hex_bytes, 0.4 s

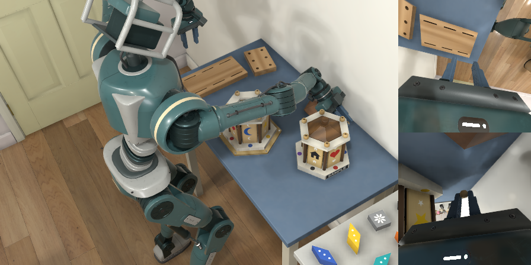R 369 1362 1213, 58 68 -45, 61 0 79, 17. L -172 1170 1504, -1 100 1, -85 0 -52, 36. Base. Camera 1413, -9 74 66, 99 12 0

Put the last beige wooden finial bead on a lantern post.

77F8404597AE7FF7C1EE0800800800800800800ACC800800800
